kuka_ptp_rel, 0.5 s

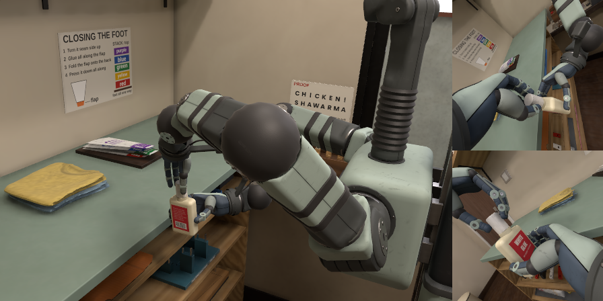R joints 101 19 46 124 -46 47 -15, 438 122 861, 6 100 -8, 100 -6 -2, 53, tips 13 7 105, 18 73 106, 3 73 105, -11 72 102. L joints 160 44 38 118 27 -30 -54, 442 132 939, -2 -8 -100, -62 78 -5, 23, tips 14 -22 104, 19 -57 106, 4 -57 105, -11 -51 102. Torso joints 535. Base. Camera 15 841 1331, 39 -85 -35, -90 -43 4

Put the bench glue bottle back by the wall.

R: GRIP(39.0)
L: PTP_REL {A1 0.09, A2 -0.05, A3 0.05, A4 -0.16, A5 0.04, A6 -0.21, A7 0.03}
L: GRIP(39.5)
L: SET_thumb({thumb_x -1.1, thumb_y 5.0, thumb_z -0.3})
L: SET_index({index_x -1.0, index_y -4.8, index_z -0.5})
L: SET_middle({middle_x -0.6, middle_y -4.9, middle_z -0.5})
L: SET_ring({ring_x 0.0, ring_y -11.9, ring_z 0.1})
